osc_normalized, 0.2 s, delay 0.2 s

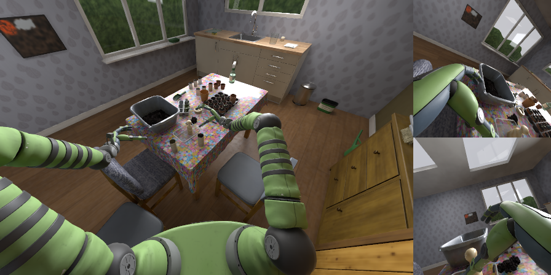R 819 -39 164, 13 95 -29, 75 10 65, 111, tips 15 -20 144, 23 105 144, 6 105 144. L 619 312 248, 66 -61 -44, -67 -75 3, 118, tips 15 27 141, 23 -110 144, 6 -110 144. Camera 53 -8 787, 67 -7 -74, -11 -99 0

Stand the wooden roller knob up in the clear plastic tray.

[-0.007, -0.031, 0.048, 0.000, 0.000, 0.000, -1.00, 0.000, 0.000, 0.000, 0.000, 0.000, 0.000, 0.000, 0.000, 0.000, 0.000, -0.003, 0.001, 0.000, 0.000, 0.000, -1.00, 0.000, 0.000, 0.000, 0.000, 0.000, 0.000, 0.000, 0.000, 0.000]
